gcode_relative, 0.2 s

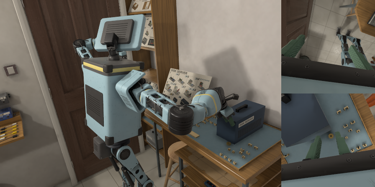R 359 -559 163, 43 -16 -89, -35 -94 0, 36. L 312 410 348, 0 0 -100, 0 -100 0, 110. Base. Camera -553 -1092 791, 52 76 -39, 80 -60 -12

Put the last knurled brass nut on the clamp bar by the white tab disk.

T1 G91 G1 X0.1 Y-0.5 Z-25.9
